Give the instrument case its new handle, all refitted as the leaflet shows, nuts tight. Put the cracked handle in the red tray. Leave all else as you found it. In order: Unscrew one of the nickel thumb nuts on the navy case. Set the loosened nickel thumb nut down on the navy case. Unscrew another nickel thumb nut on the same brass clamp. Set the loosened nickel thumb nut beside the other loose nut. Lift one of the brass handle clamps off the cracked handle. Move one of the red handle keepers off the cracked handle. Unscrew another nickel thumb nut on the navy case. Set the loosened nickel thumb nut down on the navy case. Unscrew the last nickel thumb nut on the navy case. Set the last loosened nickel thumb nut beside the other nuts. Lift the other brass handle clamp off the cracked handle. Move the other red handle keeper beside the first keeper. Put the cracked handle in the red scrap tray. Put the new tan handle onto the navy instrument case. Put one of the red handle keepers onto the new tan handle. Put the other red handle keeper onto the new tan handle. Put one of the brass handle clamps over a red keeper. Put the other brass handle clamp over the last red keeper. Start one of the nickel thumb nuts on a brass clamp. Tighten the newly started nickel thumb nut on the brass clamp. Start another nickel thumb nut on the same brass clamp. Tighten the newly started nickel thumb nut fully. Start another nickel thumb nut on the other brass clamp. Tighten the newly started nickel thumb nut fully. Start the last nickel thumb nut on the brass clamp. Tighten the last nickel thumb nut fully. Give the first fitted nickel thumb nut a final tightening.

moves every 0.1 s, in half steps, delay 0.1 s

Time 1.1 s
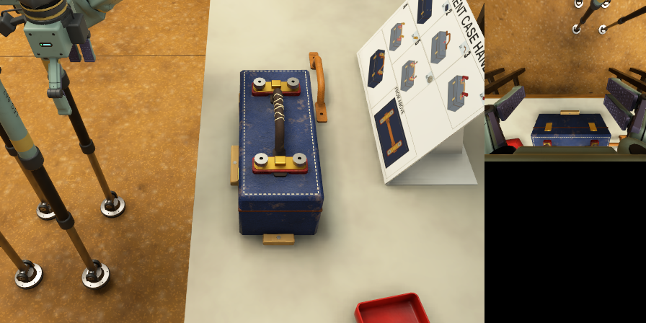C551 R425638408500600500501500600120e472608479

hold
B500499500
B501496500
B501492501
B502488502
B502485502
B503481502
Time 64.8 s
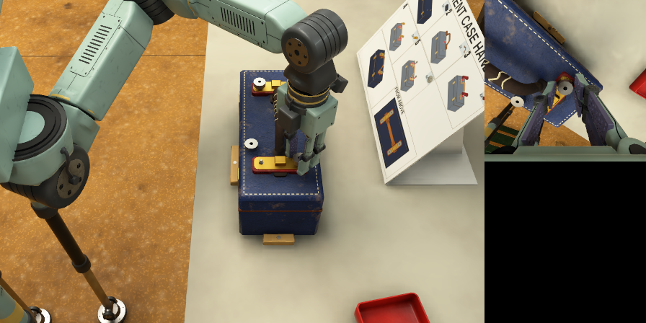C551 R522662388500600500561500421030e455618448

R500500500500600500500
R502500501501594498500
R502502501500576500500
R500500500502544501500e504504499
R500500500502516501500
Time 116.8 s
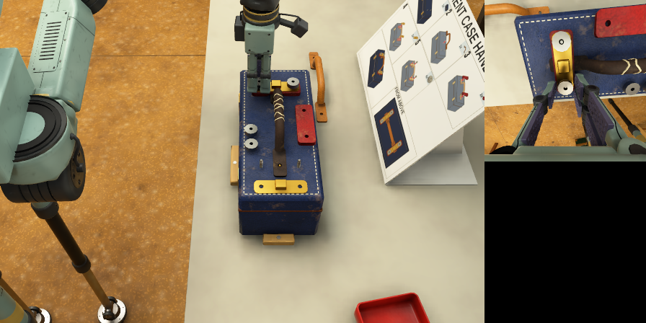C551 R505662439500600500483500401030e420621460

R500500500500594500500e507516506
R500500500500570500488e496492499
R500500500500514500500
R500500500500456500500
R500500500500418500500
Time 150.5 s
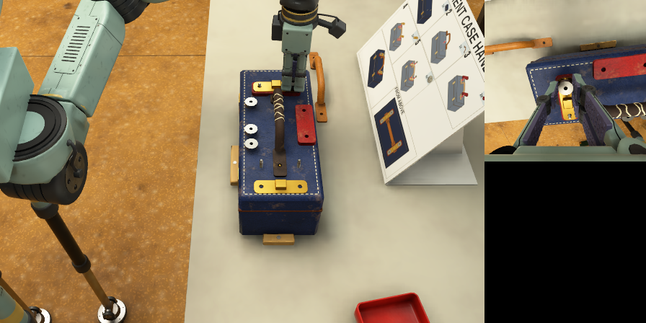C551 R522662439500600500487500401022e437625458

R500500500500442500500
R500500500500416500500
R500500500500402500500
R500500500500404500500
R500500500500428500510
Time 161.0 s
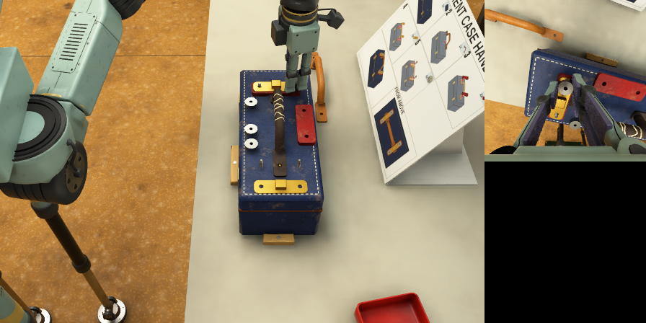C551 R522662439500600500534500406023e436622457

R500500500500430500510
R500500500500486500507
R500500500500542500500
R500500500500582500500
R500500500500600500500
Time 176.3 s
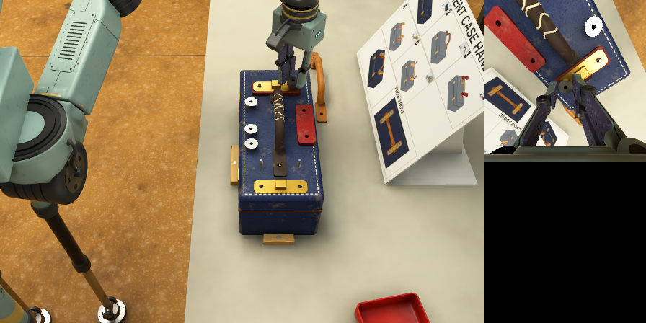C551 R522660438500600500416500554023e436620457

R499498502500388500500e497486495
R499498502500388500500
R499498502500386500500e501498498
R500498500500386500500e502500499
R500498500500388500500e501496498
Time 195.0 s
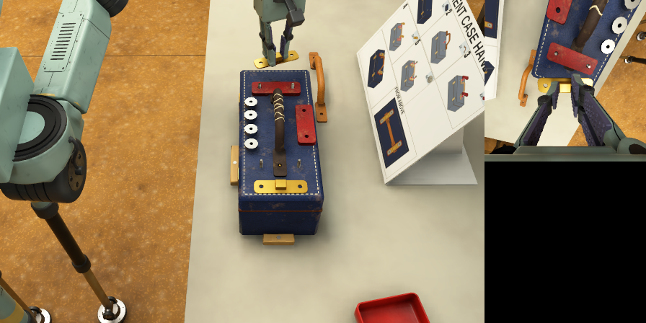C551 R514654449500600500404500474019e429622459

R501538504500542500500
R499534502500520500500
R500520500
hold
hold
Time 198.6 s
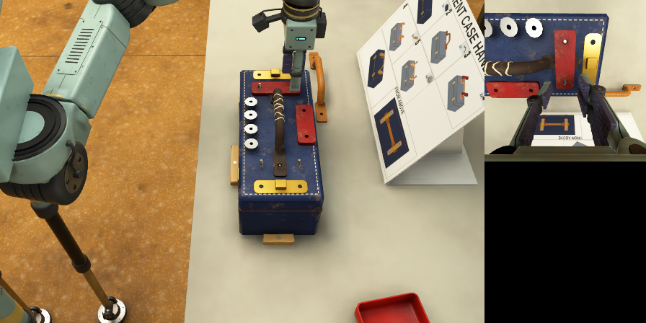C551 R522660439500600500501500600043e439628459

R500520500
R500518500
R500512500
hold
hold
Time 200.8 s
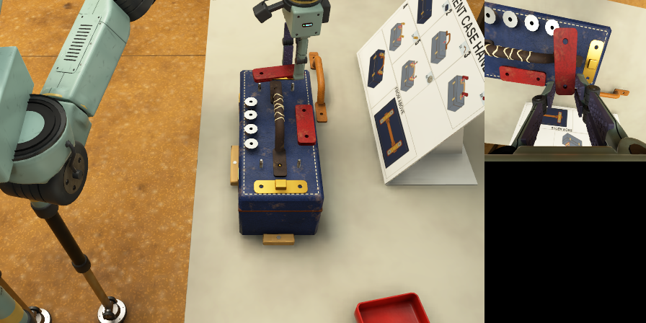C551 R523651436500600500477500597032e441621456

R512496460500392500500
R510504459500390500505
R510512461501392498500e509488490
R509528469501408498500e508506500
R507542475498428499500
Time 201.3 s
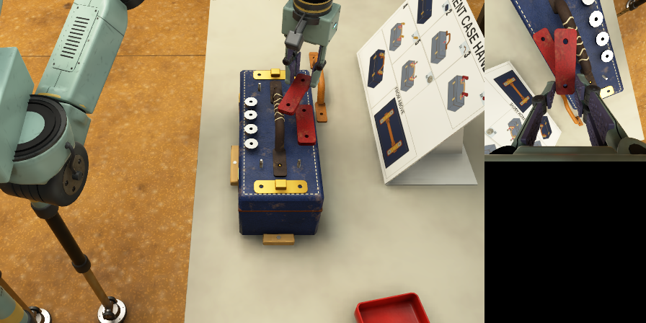C551 R526650426500600501407499537031e443612451

R505546485498456499500
R500538494500480500500
R499522498
R500508500
hold
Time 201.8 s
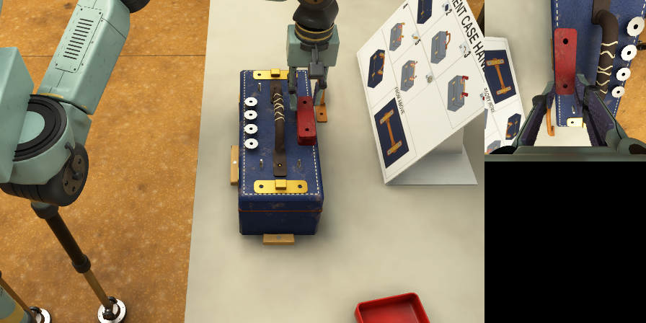C551 R527659422500600500400500501031e443614452

hold
R500506500
R500512500
R500514500500498500500
R500510500
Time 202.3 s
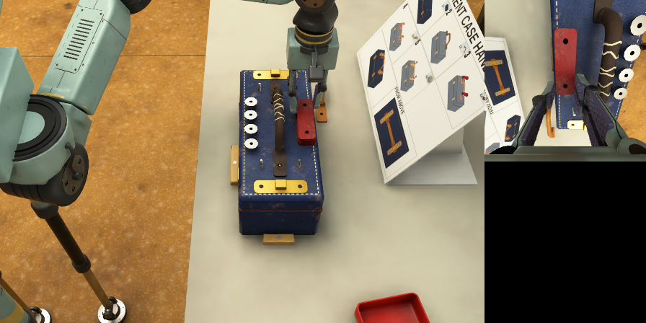C551 R527661422500600500400500501031e443615452

hold
hold
hold
R500500500500500500512
hold
hold
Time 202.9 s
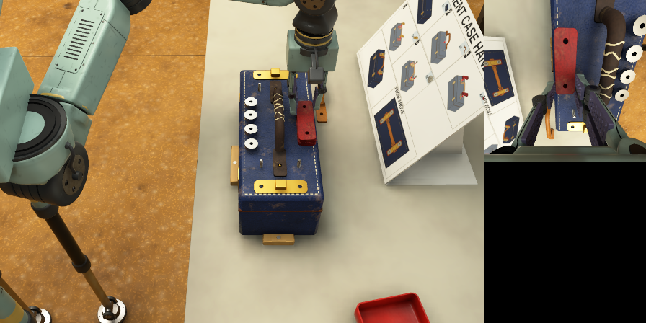C551 R527662422500600499400500500034e443616452

hold
hold
hold
R500496500
R500490500
R501474498500500500493
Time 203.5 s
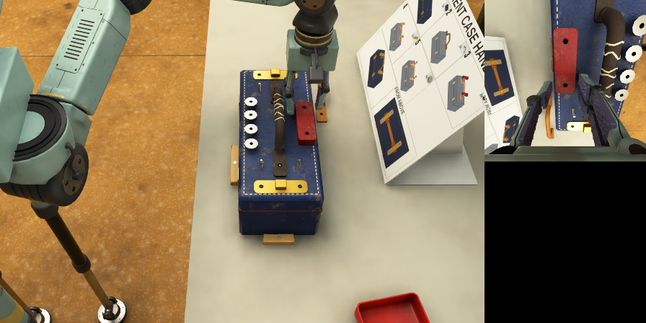C551 R527661422500600500400500500043e443616452

R497452497
R486442490e496484493
R472442483e494496500
R459456475e484498506
R447474467
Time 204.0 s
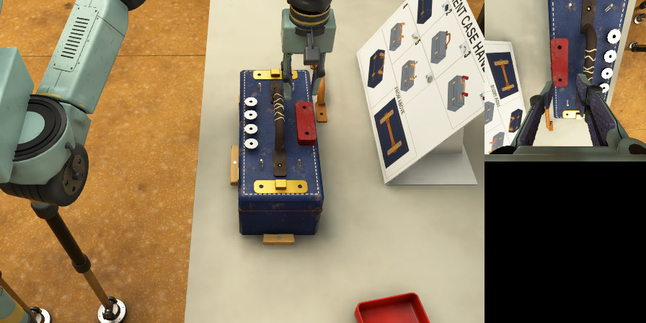C551 R523649419500600500400500500036e442613451

R450492470
R465504479
R483508488
hold
hold
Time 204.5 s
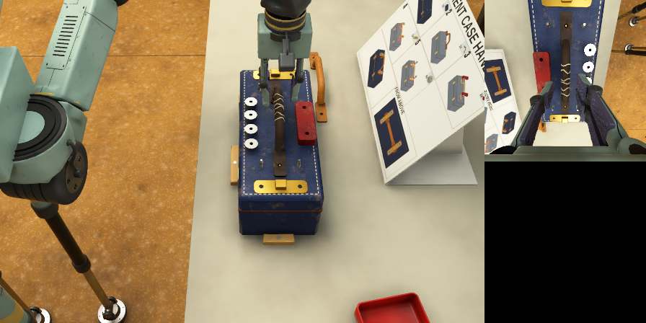C551 R514647413500600500400500500036e436612453

R500500500500500500500
hold
R500508500
R501522502
R501536502
R499542502
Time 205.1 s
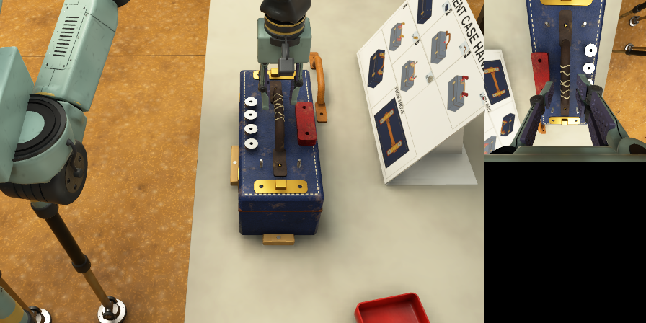C551 R514651414500600500400500500036e436613453

R499536502
R500520500
R500508500
hold
hold
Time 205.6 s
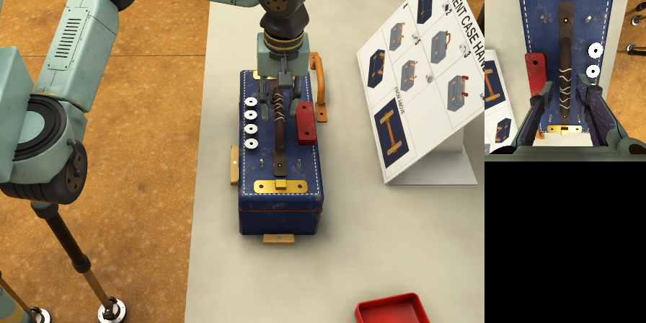C551 R514657414500600500400500500036e436616455

R500500500500502500474
hold
R500500500500500500500
hold
hold
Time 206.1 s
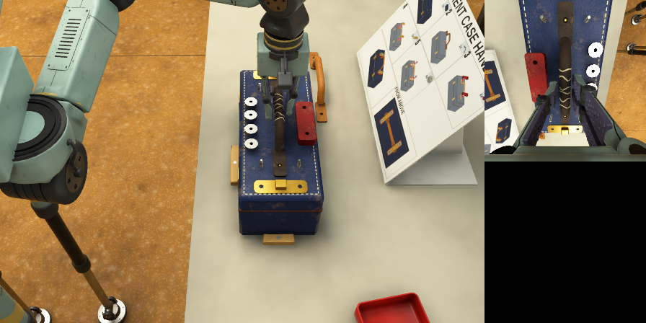C551 R514657414500600500400500501019e436616455

hold
hold
R500500500500500500494
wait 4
R500484500
R501470496
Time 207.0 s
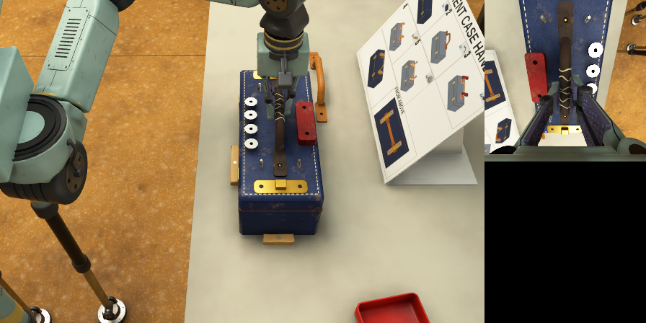C551 R514657414500600500400500501016e436616455

R508460481
R515460463500498500500
R528472433500496500500
R540488410500494500500e577496465
R546498395e590504458
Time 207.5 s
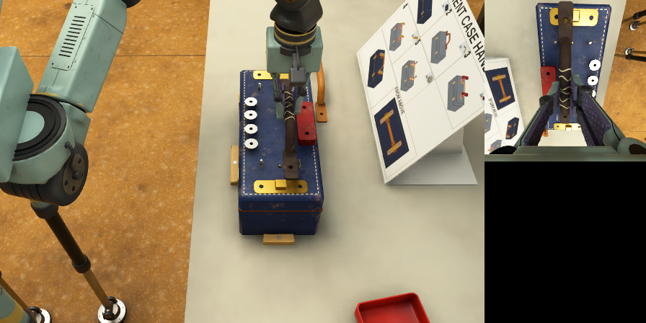C551 R518648403500600500400500499016e442611450

R549502392500496500500e590500450
R547500393501494498500e591510448
R547500393499494498500e587510441
R547502391498494499500
R547502391500494500500
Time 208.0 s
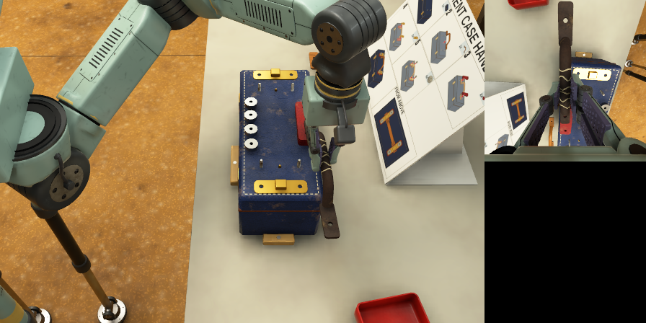C551 R531648375499600500400499494016e466612437

R547504393501494498500
R549510394499496498500
R548516395499496498500
R547522393499494498500
R546530397499494498500
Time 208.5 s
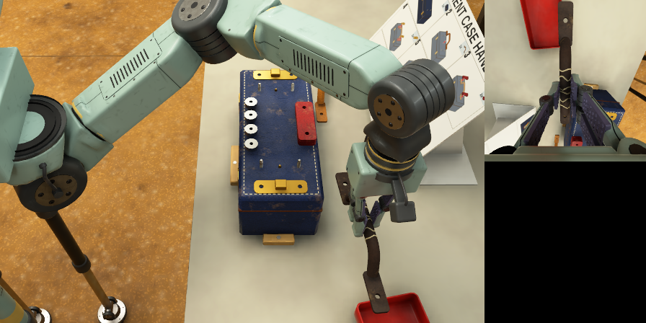C551 R544651346499600500401499489016e484611413

R547536399499496498500
R547544399499496498500
R544548403501494498500
R543556406
R542562408499496498500
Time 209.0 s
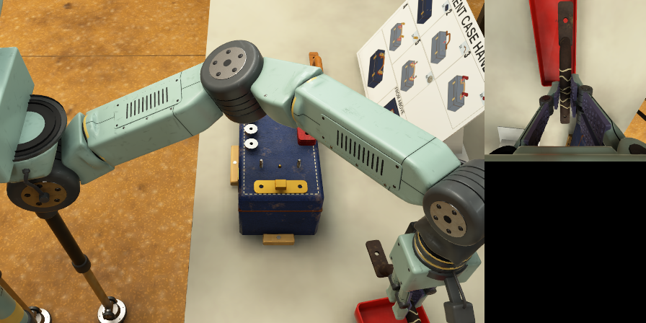C551 R555662319499600500401499484016e496618387

R540566416499496498500
R535562427499496498500
R526548447
R518532468501498498500
R510516486
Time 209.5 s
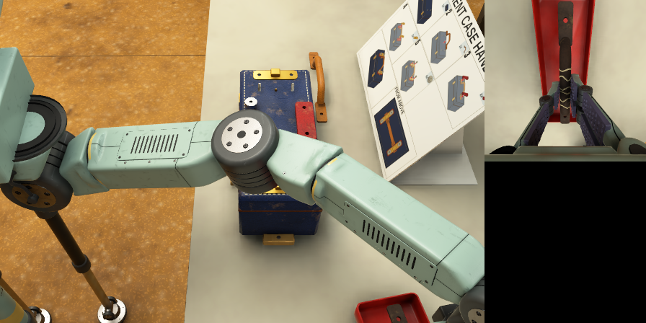C551 R564677300499600500402499481016e500629363

hold
hold
hold
R497516503
R496534505500498500500
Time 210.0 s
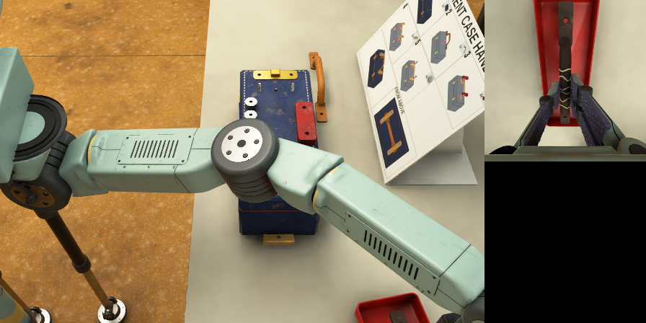C551 R565678299500600500402500481016e500630360

R498548506
R499548502
R500534500
R500518500
hold
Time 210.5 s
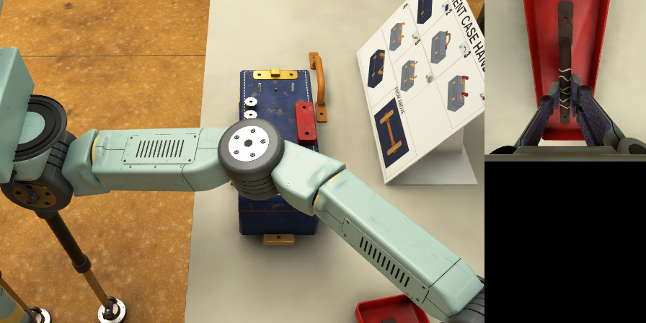C551 R564689299500600500402500480016e501634364

hold
R500500500
hold
hold
hold
R500500500500500500520
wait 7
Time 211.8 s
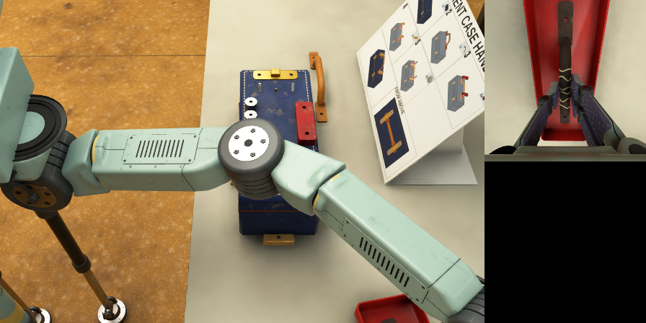C551 R564689299500600500402500480022e502634364

hold
hold
R500498500
R500494500
R500484500
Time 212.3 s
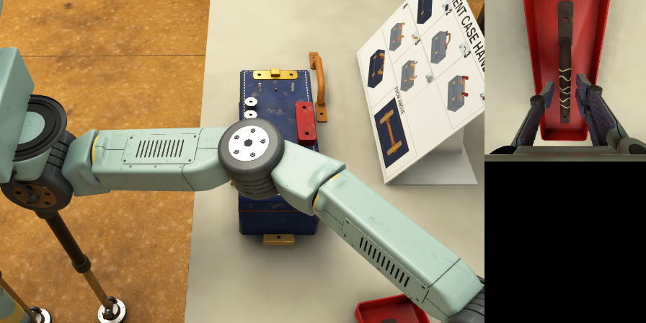C551 R564688299500600500402500480036e502634364

R500470500
R498462506
R497462524
R497472551500502500500
R497484580
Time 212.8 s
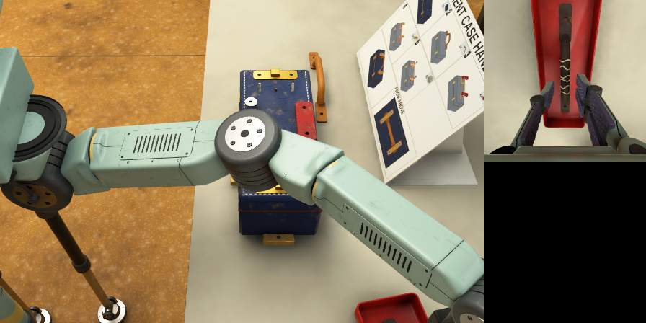C551 R564680303500600500402500480036e501631365

R497496601500502500500
R495500613499504502500
R493500615499504502500
R493500615499504502500
R493500615500504500500
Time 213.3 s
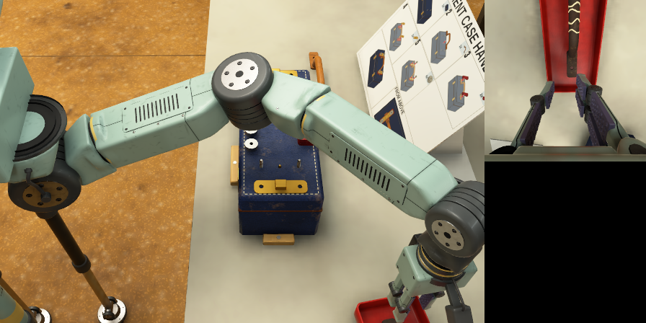C551 R562679331501600500401500483036e499627392

R494502617502504501500
R495500615501504502500
R493500613499504502500
R491500612499504502500
R489500614502504501500
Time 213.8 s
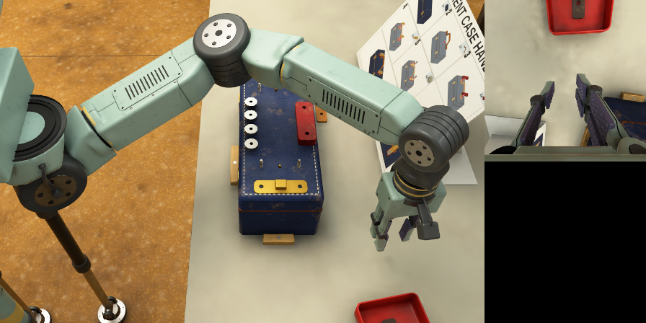C551 R560679361500600499401500487036e490626416

R488500616502504501500
R489502614
R487502611499504502500
R485502612
R485500612500504500500
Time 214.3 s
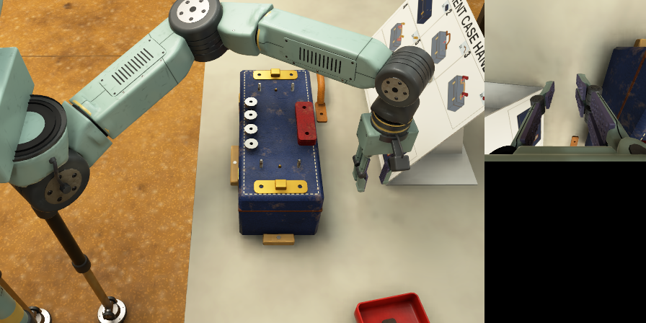C551 R557679392500600499400500490036e479627433

R485500612
R483500612502504501500
R483502612502504501500
R482502614500504500500
R481502613500504500500
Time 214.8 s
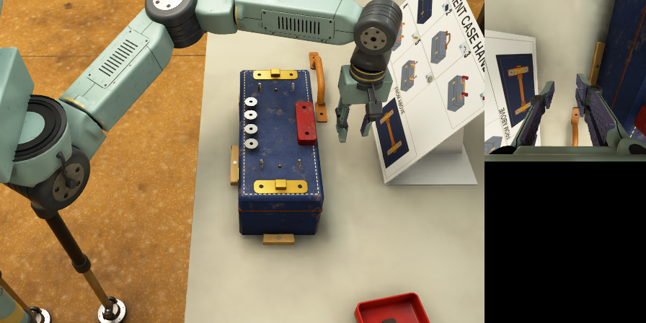C551 R552679423500600500400500494036e467629445

R481502611
R481502611502504501500
R481502611
R480502615502504501500
R479500611500504500500
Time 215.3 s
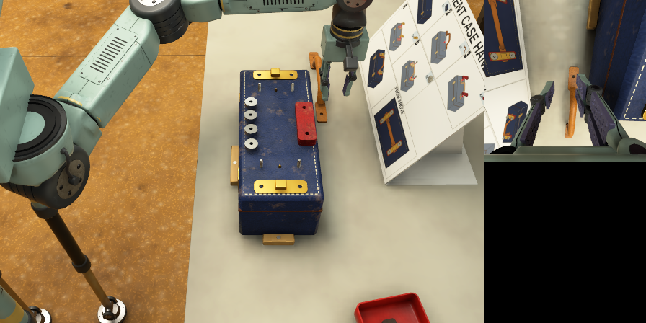C551 R547680453500600500400500497036e458631452

R479502604
R482502587502502499500
R489502566502502499500
R495500538
hold
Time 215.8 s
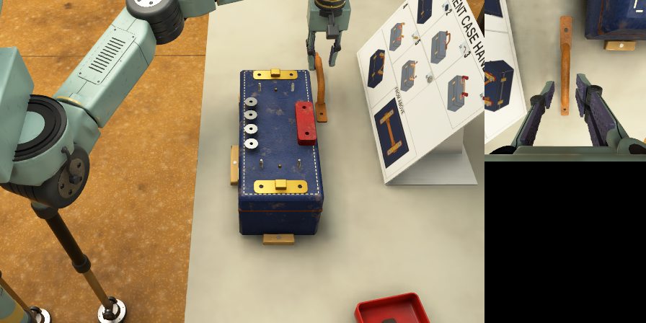C551 R542680476500600499400500500036e456633454

R499500502
hold
hold
R500514500
R500528500
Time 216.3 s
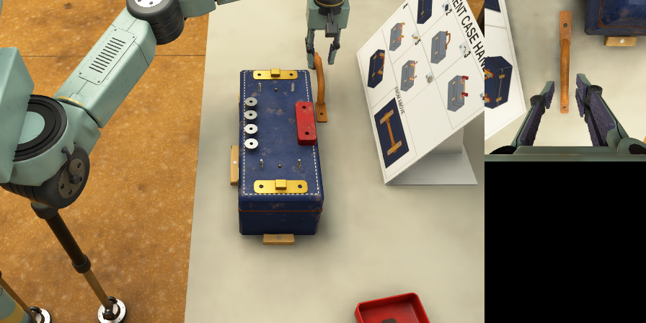C551 R542680477500600500400500500036e456633454

R502540501
R502540499
R501528498500502500500
R500514500
hold
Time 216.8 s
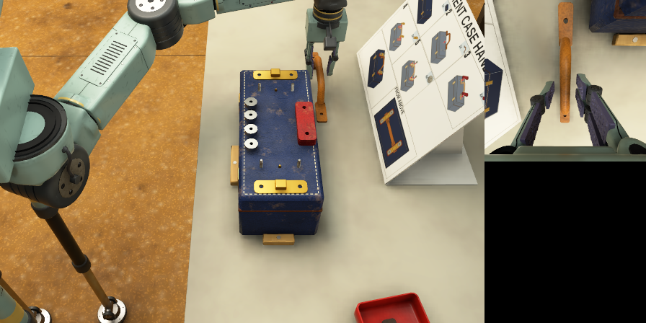C551 R542689477500600500400500501036e455637455

hold
R500500500500500500474
hold
hold
hold
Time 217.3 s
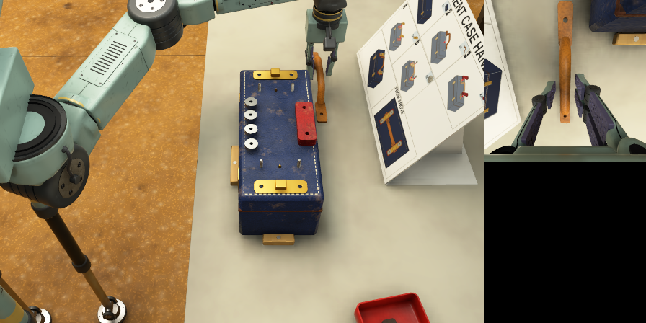C551 R542689477500600500400500501029e455638455

hold
hold
hold
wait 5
R500496500
R501488498
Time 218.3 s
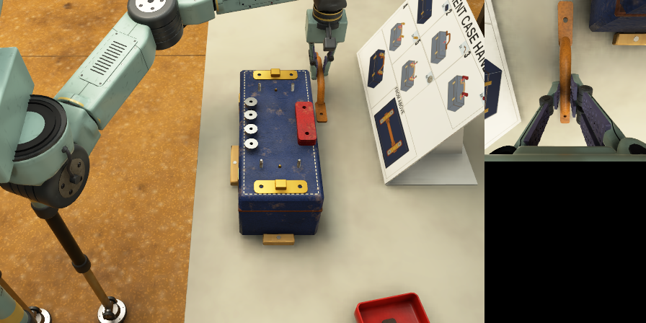C551 R542689477500600500400500501016e455637455

R502468488
R503446476
R504422459
R506406445
R506404439499500502500
